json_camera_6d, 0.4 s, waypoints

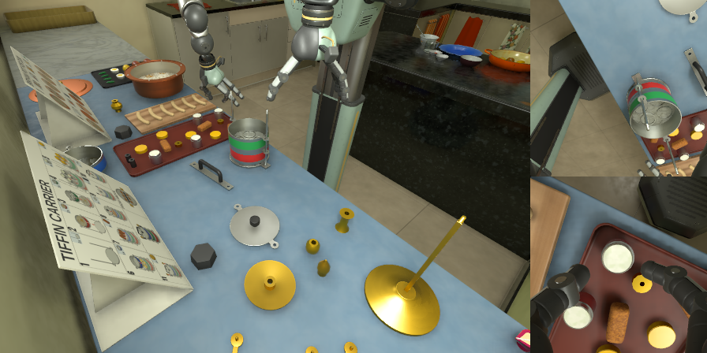R -195 -321 1107, 8 56 82, 93 26 -26, 43, tips 0 -34 145, 23 101 131, 0 26 145, -23 100 131. L 98 -190 629, -2 74 67, -98 11 -14, 126, tips 0 86 139, 23 -84 140, 0 -84 140, -23 -84 140. Base. Camera 1456, 2 -75 -67
{"right": {"position": [-0.195, -0.321, 1.107], "rotation": [0.357, -0.786, 0.505, 0.931, 0.255, -0.260], "gripper": 0.043, "thumb": [0.000, -0.034, 0.145], "index": [0.023, 0.101, 0.131], "middle": [0.000, 0.026, 0.145], "ring": [-0.023, 0.100, 0.131]}, "left": {"position": [0.098, -0.190, 0.629], "rotation": [0.176, 0.662, -0.728, -0.984, 0.105, -0.143], "gripper": 0.126, "thumb": [0.000, 0.086, 0.139], "index": [0.023, -0.084, 0.140], "middle": [0.000, -0.084, 0.140], "ring": [-0.023, -0.084, 0.140]}, "base": [0.000, 0.000, 0.000]}

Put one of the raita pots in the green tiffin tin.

{"right": {"position": [-0.194, -0.312, 1.116], "rotation": [0.361, -0.786, 0.501, 0.930, 0.261, -0.260], "gripper": 0.052, "thumb": [0.000, -0.036, 0.145], "index": [0.023, 0.103, 0.129], "middle": [0.000, 0.034, 0.147], "ring": [-0.023, 0.102, 0.130]}, "left": {"position": [0.098, -0.191, 0.629], "rotation": [0.176, 0.661, -0.729, -0.984, 0.105, -0.143], "gripper": 0.126, "thumb": [0.000, 0.086, 0.138], "index": [0.023, -0.085, 0.140], "middle": [0.000, -0.084, 0.140], "ring": [-0.023, -0.084, 0.140]}, "base": [0.000, 0.000, 0.000]}
